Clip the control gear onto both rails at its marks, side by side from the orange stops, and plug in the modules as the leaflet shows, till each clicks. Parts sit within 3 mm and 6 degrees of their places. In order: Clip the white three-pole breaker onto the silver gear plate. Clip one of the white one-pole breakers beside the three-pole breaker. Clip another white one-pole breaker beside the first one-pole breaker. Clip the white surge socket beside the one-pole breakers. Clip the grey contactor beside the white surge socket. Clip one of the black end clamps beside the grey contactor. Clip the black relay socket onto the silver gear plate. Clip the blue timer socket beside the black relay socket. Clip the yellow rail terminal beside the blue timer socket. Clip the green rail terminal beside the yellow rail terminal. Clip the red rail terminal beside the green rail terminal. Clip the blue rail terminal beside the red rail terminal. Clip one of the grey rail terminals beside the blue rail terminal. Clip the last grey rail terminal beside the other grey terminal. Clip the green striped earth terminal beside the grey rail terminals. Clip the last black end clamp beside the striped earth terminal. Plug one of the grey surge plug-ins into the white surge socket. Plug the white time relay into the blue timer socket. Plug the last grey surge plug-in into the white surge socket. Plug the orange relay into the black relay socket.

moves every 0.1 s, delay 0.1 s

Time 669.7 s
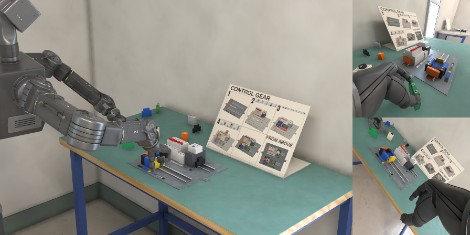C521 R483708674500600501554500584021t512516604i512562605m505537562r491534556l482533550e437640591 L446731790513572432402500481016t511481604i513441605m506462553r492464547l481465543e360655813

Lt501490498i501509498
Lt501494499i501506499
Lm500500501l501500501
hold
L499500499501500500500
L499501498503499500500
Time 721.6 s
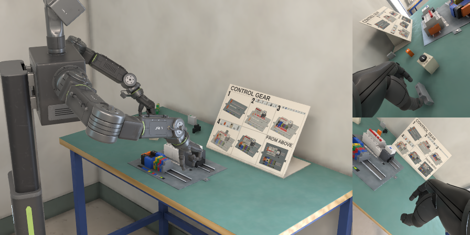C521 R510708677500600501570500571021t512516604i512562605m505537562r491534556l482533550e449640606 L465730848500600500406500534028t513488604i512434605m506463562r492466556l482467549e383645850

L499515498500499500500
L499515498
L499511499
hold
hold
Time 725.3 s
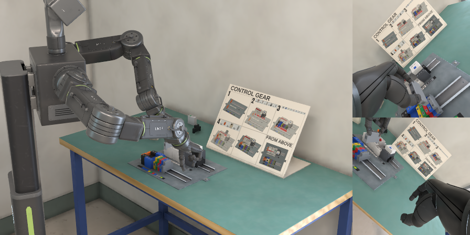C521 R510708677500600501570500571021t512516604i512562605m505537562r491534556l482533550e449640606 L494713739500600500425500434016t513480604i512441605m506462553r492465547l482465542e456633784

L499551497e499550494
L498537500e498538496
L497521501500501499500e498523499
L497510501
hold
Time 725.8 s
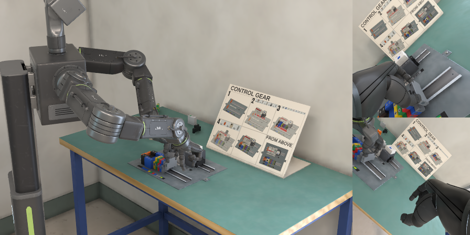C521 R510708677500600501570500571021t512516604i512562605m505537562r491534556l482533550e449640606 L494730737500600500426500433016t513480604i512441605m506462553r492465547l482465542e455647782

hold
hold
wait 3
L498500502
hold
hold
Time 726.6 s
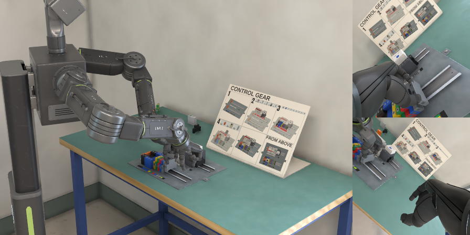C521 R510708677500600501570500571021t512516604i512562605m505537562r491534556l482533550e449640606 L494731737500600500426500433016t513480604i512441605m506462553r492465547l482465542e455647783

hold
L499499501
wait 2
L495500505499499499500
L492502508499500498500t500484496i503517495r499499500
L492505508499500498500
L495507506
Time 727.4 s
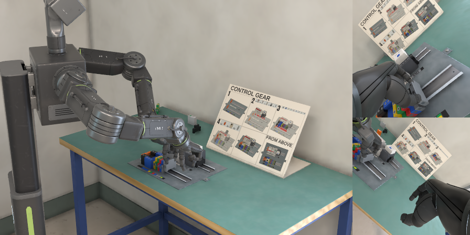C521 R510708677500600501570500571021t512516604i512562605m505537562r491534556l482533550e449640606 L493732739502600499426501433016t512480604i513441605m506462553r491464547l482465542e455647785

L497508502e498511502
L499510501e497514502
L499512501
L498513501
L498513502
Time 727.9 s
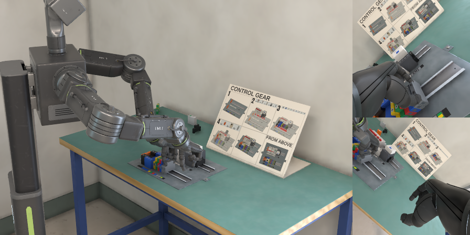C521 R510708677500600501570500571021t512516604i512562605m505537562r491534556l482533550e449640606 L492734739503600499426501433016t513481604i513442605m506462553r491464547l482465542e454651785

L498511502t501483496
L499505501
L500499501e501496498
L500497501e502495496
L499497501
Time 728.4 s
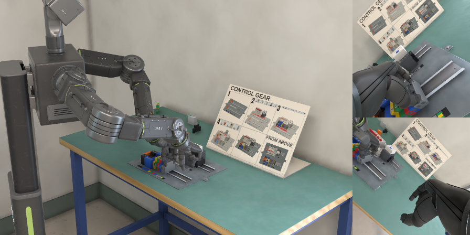C521 R510708677500600501570500571021t512516604i512562605m505537562r491534556l482533550e449640606 L492734739502600498426500433017t513481604i513442605m506462553r491464547l482465542e454651785

hold
hold
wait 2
Lt501491498i501508498
L499496500t500499500i499500500
L499492500t500501500i500499500
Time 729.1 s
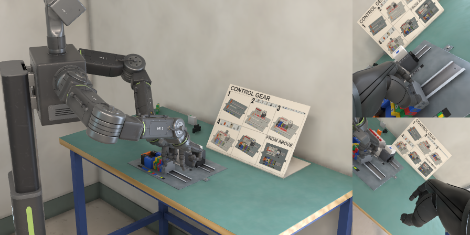C521 R510708677500600501570500571021t512516604i512562605m505537562r491534556l482533550e449640606 L492734739502600499426501433017t513482605i513442605m506462553r491464547l482465542e454650785

L499487501t500501500i500499500e502489499
L498479501t500502500i501498500e503480499
L498473501t500503500i500497500e503474500
L499473500t500505500i500494500m500501504r500500503l500501501e502473501
L499477501m500502506r500502505l501502504e502478499
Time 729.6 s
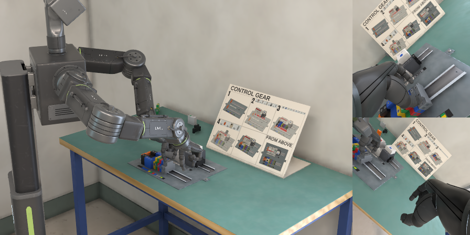C521 R510708677500600501570500571021t512516604i512562605m505537562r491534556l482533550e449640606 L492726739502600499426501433024t513486605i513437605m506462554r491464548l482465543e455642786

L499485501m500501506r500501503l501503504
Lm500500505r501502503l500501505
Li500499500r501501503l500500503
Lm500500502r500501503
Ll500500501
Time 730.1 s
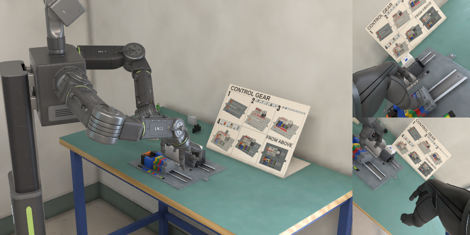C521 R510708677500600501570500571021t512516604i512562605m505537562r491534556l482533550e449641605 L492722739502600499426501433027t513488605i513433605m506463562r492467554l482467549e455639786

Lr500500502l500500501
B503500496
B513501484
B527503469
B538503457
B543503451
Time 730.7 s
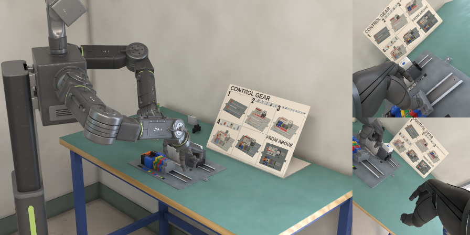C521 R514708671500600501575499566021t512516604i512562605m505537562r491534556l482533550e449641605 L502722734502600499421501439027t513488605i513433605m506463562r492467556l482467550e469639784

B542503452
B535503460
B522502475
hold
hold
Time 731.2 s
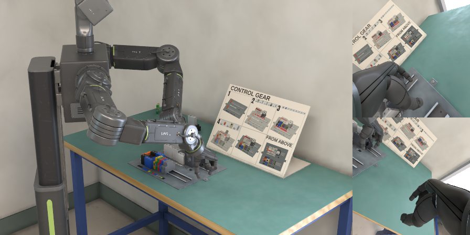C521 R523709662499600501583500556021t512516604i512562605m505537562r491534556l482533550e448640603 L518723726501600498414500449027t513488605i513433605m506463562r492467556l482467550e490638778

hold
hold
hold
hold
hold
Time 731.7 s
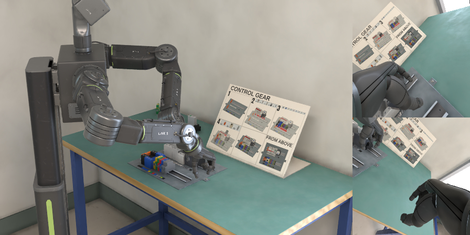C521 R523708662500600501582500557021t512516604i512562605m505537562r491534556l482533550e449641603 L517723726502600498414501448027t513488605i513433605m506463562r492467556l482467550e490639779

hold
L497493502
L498487505e500489502
L497481514500498500500e500480508
L494477526500496500500e499473518
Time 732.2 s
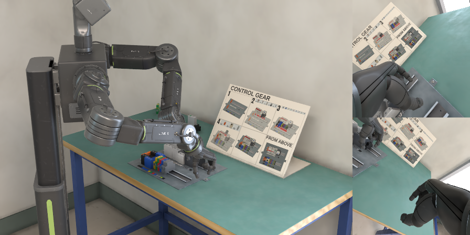C521 R522708662500600501582500557021t512516604i512562605m505537562r491534556l482533550e449640603 L517720727502600498414501448027t513488605i513433605m506463562r492467556l482467550e490636780

L489479544500494500500e496462525
L485484561500492500500e493461536
L482489574500490501500e490468546
L480494581501488501500e487477557
L479497585501488501500e483481558
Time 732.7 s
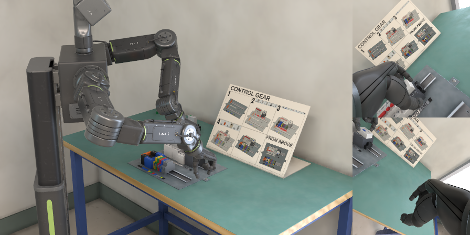C521 R522708662500600501582500557021t512516604i512562605m505537562r491534556l482533550e448641603 L512713750502600498421501439027t513488605i513433605m506463562r492467556l482467550e487623795

L479499586501488501500e479482557
L479499585501488501500e474483559
L479499585501488501500e469486560
L478499585501488501500e463490561
L479499586501488501500e453500569
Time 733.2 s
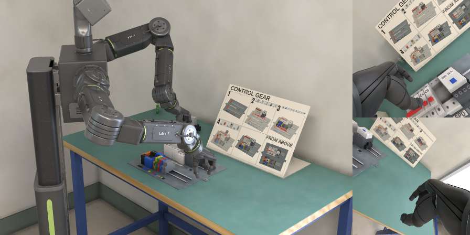C521 R522708662500600501582500557021t512516604i512562605m505537562r491534556l482533550e448641603 L504713784502600499431500427027t513488605i513433605m506463562r492467556l482467550e476616819

L479499586501488500500e440513576
L478499586500488500500e427524577
L478500586500487500500e418530570
L478499585501488500500e412531559
L479500584501488500500e410537546
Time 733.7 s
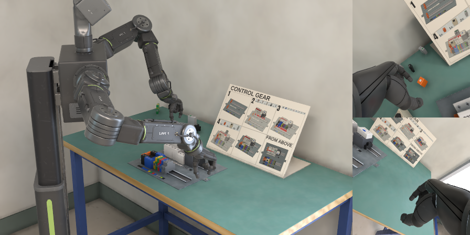C521 R522708662500600501582500557021t512516604i512562605m505537562r491534556l482533550e448641603 L497713818501600499444500417027t513488605i513433605m506463562r492467556l482467550e447624849

L479500583501488500500e409539535
L479500584501488500500e415540523
L478499586501488501500e424534511
L478499586501488500500e438525504
L479498586501488500500e452516500
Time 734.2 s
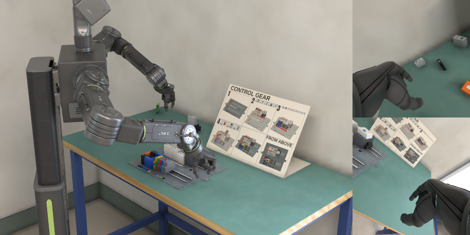C521 R522708662500600501582500557021t512516604i512562605m505537562r491534556l482533550e448641603 L489713852501600499458499409027t513488605i513433605m506463562r492467556l482467550e414638858

L479498585501488500500e465509499
L480498585501488500500e476505499
L480498585501488500500e486502500
L480498585502488500500
L480498584502488500500
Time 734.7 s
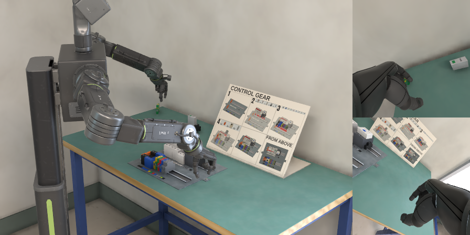C521 R522708662500600501583500556021t512516604i512562605m505537562r491534556l482533550e449640603 L481713886500600499474499403027t513488605i513433605m506463562r492466556l482467550e403641858

L481500581502489500500
L484509573501490500500
L487520561501491500500e530499502
Re500502500 L492532543e534505501
L496540526502496499500
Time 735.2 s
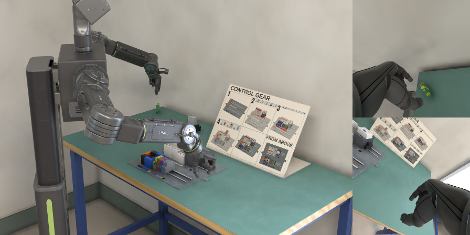C521 R522708662500600501583500557021t512516604i512562605m505537562r491534556l482533550e449641603 L474717912500600499487499401027t513488605i513433605m506463562r492466556l482467550e411640858

L499539512
L500532504
L501519500
hold
hold
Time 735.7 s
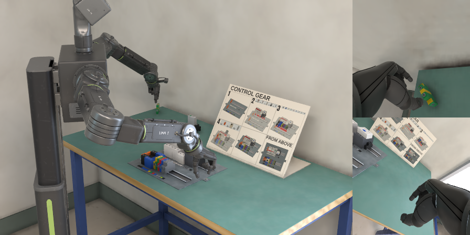C521 R522708662500600501582500557021t512516604i512562605m505537562r491534556l482533550e448641603 L473730917500600500489500401027t513488605i513433605m506463562r492466556l482467550e419643858

hold
hold
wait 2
L500499498
L500499497
hold
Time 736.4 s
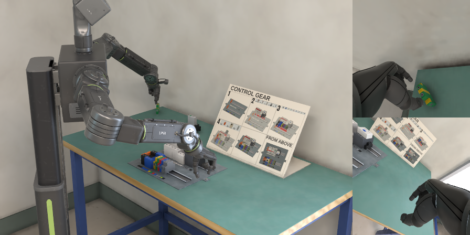C521 R522708662500600501582500557021t512516604i512562605m505537562r491534556l482533550e448641603 L474730917500600500489500401027t513488605i513433605m506463562r492466556l482467550e419644858

hold
hold
L501504499
L503509498
L503514497
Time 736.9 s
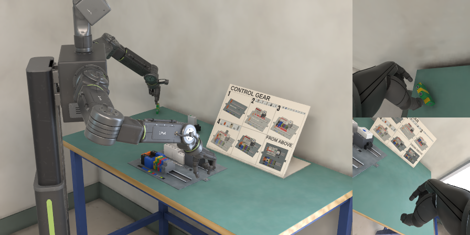C521 R522708662500600501582500557021t512516604i512562605m505537562r491534556l482533550e448641603 L474731917500600500489500401027t513488605i513433605m506463562r492466556l482467550e420644858

L503515497
L501511498
hold
hold
L498499500
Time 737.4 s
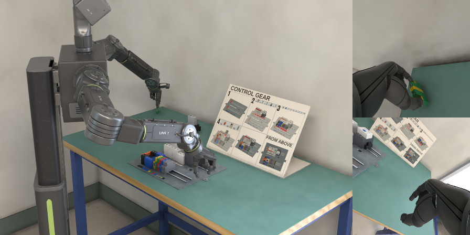C521 R522708662500600501582500557021t512516604i512562605m505537562r491534556l482533550e448641603 L475735916500600500489500401027t513488605i513433605m506463562r492466556l482467550e423646857

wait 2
L499500500t500494500i500506500
Lt500489500i500511500
Lt500488500i500512500
L499498499t500496499i501504499r500500499
L500493498t500493498i501506498m500500498r500500498l501500499
